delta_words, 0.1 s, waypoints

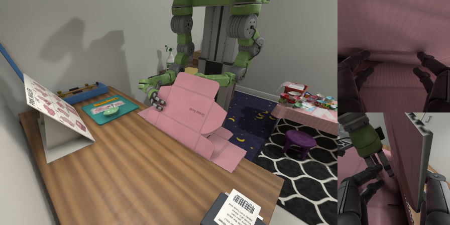R -17 410 708, 55 13 -83, -72 -43 -54, 40, tips 18 -28 147, 18 28 147, -18 26 146, -18 -28 147. L 66 479 619, -37 73 -57, 84 1 -54, 88, tips 18 52 147, 18 -53 146, -18 -49 147, -18 50 147. Base. Camera 1287, 0 54 84, 100 1 0

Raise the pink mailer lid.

R right 4 down 8 away 4 tipnear 3 tipleft 3 close 1t500500500i500500500m500498499r500500500 L right 4 down 19 away 1 tipaway 1 tipright 1 close 15t502488500i500518501m500500500r500500500 B500500500
